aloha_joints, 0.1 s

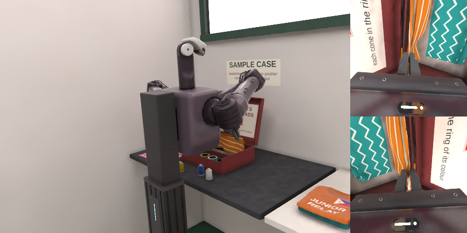R joints 112 -16 -115 81 -65 -3 96, 510 139 140, 47 1 -88, 88 3 47, 8. L joints 117 70 -123 121 -61 -18 49, 503 299 139, 47 2 -89, -88 -3 -47, 3. Torso joints 707. Base. Camera -730 -1028 653, 55 81 -21, 81 -58 -8
[2.043, 1.217, -2.155, 2.108, -1.061, -0.313, 0.847, 0.02, 1.950, -0.274, -2.009, 1.413, -1.139, -0.052, 1.672, 0.08, 0.707, 0.000, 0.000, 0.000]

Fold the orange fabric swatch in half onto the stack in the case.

[2.025, 1.220, -2.161, 2.105, -1.040, -0.328, 0.837, 0.05, 1.936, -0.278, -2.017, 1.411, -1.133, -0.066, 1.674, 0.05, 0.707, 0.000, 0.000, 0.000]
